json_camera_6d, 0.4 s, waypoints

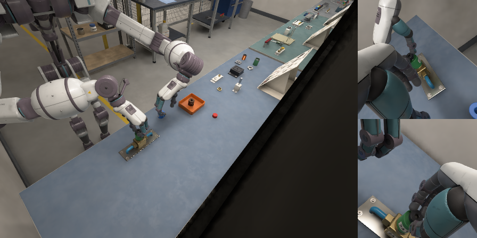R -196 54 835, -10 65 75, 84 46 -28, 15, tips 19 40 153, 34 76 154, 10 75 154. L -63 -58 894, -9 66 75, 73 -47 50, 52, tips 21 -22 153, 30 -94 155, 6 -94 155. Camera 804, 9 -65 -75
{"right": {"position": [-0.196, 0.054, 0.835], "rotation": [0.529, -0.605, 0.595, 0.842, 0.460, -0.281], "gripper": 0.015, "thumb": [0.019, 0.040, 0.153], "index": [0.034, 0.076, 0.154], "middle": [0.010, 0.075, 0.154]}, "left": {"position": [-0.063, -0.058, 0.894], "rotation": [-0.678, -0.589, 0.440, 0.730, -0.467, 0.500], "gripper": 0.052, "thumb": [0.021, -0.022, 0.153], "index": [0.030, -0.094, 0.155], "middle": [0.006, -0.094, 0.155]}}

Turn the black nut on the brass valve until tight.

{"right": {"position": [-0.196, 0.055, 0.834], "rotation": [0.651, -0.525, 0.548, 0.751, 0.548, -0.368], "gripper": 0.000, "thumb": [0.028, 0.071, 0.140], "index": [0.032, 0.062, 0.149], "middle": [0.008, 0.059, 0.147]}, "left": {"position": [-0.062, -0.058, 0.894], "rotation": [-0.678, -0.589, 0.440, 0.730, -0.467, 0.500], "gripper": 0.052, "thumb": [0.021, -0.022, 0.153], "index": [0.030, -0.094, 0.155], "middle": [0.006, -0.095, 0.155]}}
